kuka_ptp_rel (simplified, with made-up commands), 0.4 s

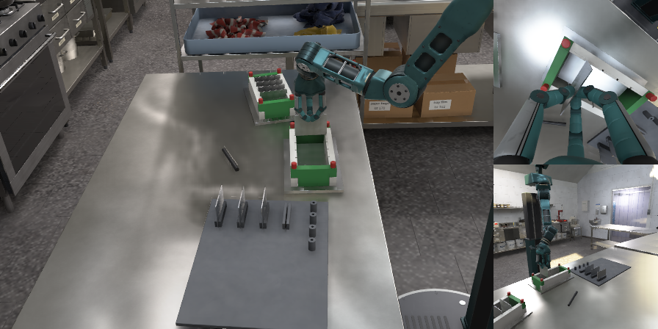R joints 27 22 83 -37 -84 -122, 454 -276 139, -2 -5 -100, -3 100 -5, 0, tips 0 -10 152, 6 3 151, -6 3 152. Torso joints 830. Base. Camera 490 1200 953, 9 -83 -55, -100 -7 -6

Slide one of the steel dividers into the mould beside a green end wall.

PTP_REL {A1 0.12, A2 0.01, A3 -0.63, A4 0.00, A5 0.56, A6 0.27}
